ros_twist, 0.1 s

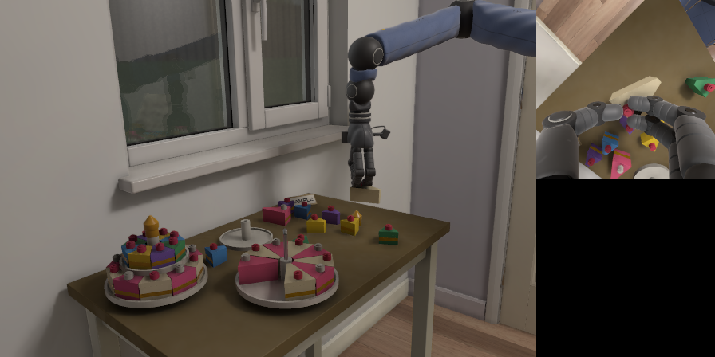R 628 -433 103, 0 1 -100, -26 96 1, 6, tips 0 -15 158, 15 12 159, -15 13 160. Base. Camera 595 790 441, 23 -94 -25, -97 -23 -4

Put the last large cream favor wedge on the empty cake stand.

twist: {linear: {x: 0.084, y: 0.209, z: 0.049}, angular: {x: -0.01, y: -0.01, z: 0.20}}
gripper: {position: 0.000}
thumb: {thumb_x: 0.000, thumb_y: 0.000, thumb_z: 0.000}
index: {index_x: 0.000, index_y: 0.000, index_z: 0.000}
middle: {middle_x: 0.000, middle_y: 0.000, middle_z: 0.000}
cmd_vel: {linear: {x: 0.000, y: 0.000}, angular: {z: 0.00}}
